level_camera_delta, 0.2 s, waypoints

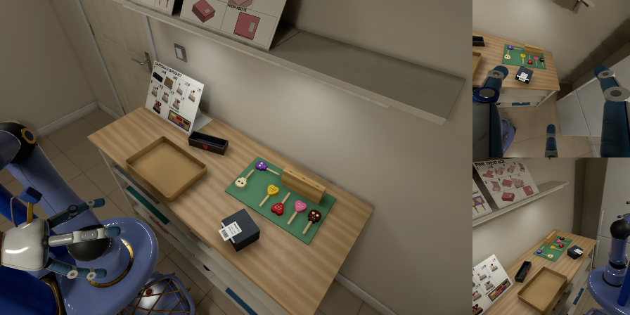R -265 483 236, 79 47 38, 43 1 -90, 142, tips 0 -82 147, 71 41 147, -71 41 147. Base. Camera 1026, 0 74 68, 100 1 0

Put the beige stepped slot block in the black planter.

R500500499500500500500 B520445518
